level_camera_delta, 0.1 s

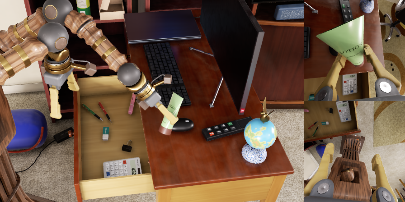R -228 763 789, 0 100 0, -29 0 -96, 100. L 75 956 918, 64 76 -12, 30 -39 -87, 45. Camera 1208, 1 70 72, 100 -2 0

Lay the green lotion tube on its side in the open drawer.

R500500500500500500500 L465500533486488515494
